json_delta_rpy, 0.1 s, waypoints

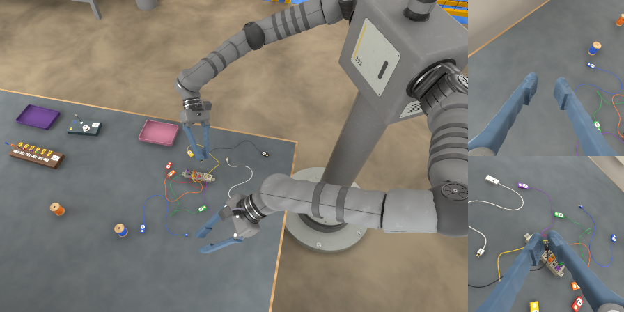R 660 -2 92, 8 82 -57, 82 27 51, 7. L 732 319 186, 77 0 -64, 0 -100 0, 26. Camera 730 610 1016, -16 -52 -84, -95 31 -2

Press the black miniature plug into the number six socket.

{"right": {"position": {"x": 9.3, "y": 11.5, "z": 9.7}, "rotation": {"roll": -8.0, "pitch": -14.8, "yaw": 9.6}, "grip": 0.06}, "left": {"position": {"x": 0.2, "y": -0.3, "z": 0.2}, "rotation": {"roll": 0.0, "pitch": 0.4, "yaw": 0.3}}}
